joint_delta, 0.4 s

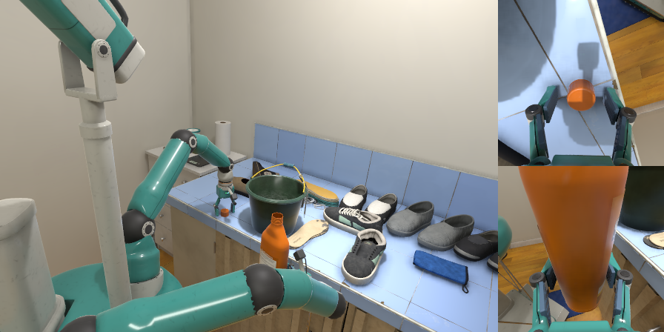R joints -12 73 65 55 81 50, 482 149 85, -48 85 -22, 87 49 0, 60. L joints 55 32 83 -15 50 63, 340 622 18, 0 0 -100, -94 -34 0, 66. Torso joints 558. Camera 296 -619 744, 11 92 -37, 99 -10 5

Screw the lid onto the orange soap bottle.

R500500500500500500490 L500500499499501500452
